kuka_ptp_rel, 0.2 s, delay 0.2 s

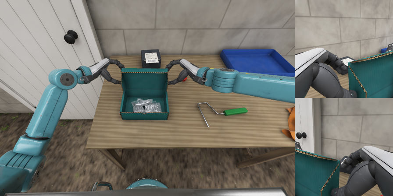R joints 81 52 -98 106 8 -17 117, 553 -104 166, 16 69 -70, 95 7 29, 52, tips 13 15 125, 21 79 125, 4 84 125. L joints 29 22 -15 102 56 -54 19, 559 108 166, 12 -70 -70, -95 13 -30, 53, tips 13 -14 125, 21 -80 125, 4 -84 125. Torso joints 330. Base. Head -1 53. Camera 135 -1 558, 60 -1 -80, -2 -100 0

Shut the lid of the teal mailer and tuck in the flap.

R: PTP_REL {A1 -7.94, A2 0.63, A3 6.46, A4 2.46, A5 -6.90, A6 -1.32, A7 0.06}
R: GRIP(20.1)
R: SET_thumb({thumb_x 0.5, thumb_y 4.6, thumb_z -0.7})
R: SET_index({index_x 0.0, index_y -5.1, index_z -0.6})
R: SET_middle({middle_x 0.0, middle_y -5.0, middle_z -0.6})
L: PTP_REL {A1 -3.76, A2 0.22, A3 0.10, A4 2.58, A5 0.39, A6 3.14, A7 -2.68}
L: GRIP(19.5)
L: SET_thumb({thumb_x 0.6, thumb_y -4.9, thumb_z -0.9})
L: SET_index({index_x 0.0, index_y 5.2, index_z -1.0})
L: SET_middle({middle_x 0.0, middle_y 5.2, middle_z 0.0})
